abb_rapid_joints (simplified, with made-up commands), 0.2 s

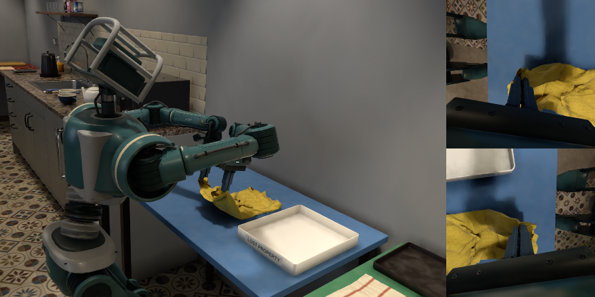R joints 105 24 -108 93 116 -84 -31, 421 -76 938, -24 0 -97, -97 -9 24, 2. L joints 90 22 -88 93 -77 96 157, 413 52 939, -24 0 -97, 97 -8 -24, 4. Torso joints 356. Base. Camera -388 -1090 1507, 58 75 -31, 80 -60 5
T_ROB_R: MoveAbsJ [104.5,23.9,-107.7,93.3,115.7,-83.5,-31.1], v10, fine, tool0;
T_ROB_R: g_MoveTo 2.4;
T_ROB_L: MoveAbsJ [89.8,22.2,-88.2,92.6,-76.9,96.5,157.1], v10, fine, tool0;
T_ROB_L: g_MoveTo 3.8;
Set_torso [356.4];
Set_base [0.0,0.0,0.0];

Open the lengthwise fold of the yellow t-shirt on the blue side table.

T_ROB_R: MoveAbsJ [103.1,24.9,-107.7,96.6,116.0,-83.2,-30.0], v150, fine, tool0;
T_ROB_R: g_MoveTo 2.5;
T_ROB_L: MoveAbsJ [88.3,22.8,-88.6,95.7,-75.8,96.1,158.5], v150, fine, tool0;
T_ROB_L: g_MoveTo 3.3;
Set_base [0.0,-0.1,0.0];
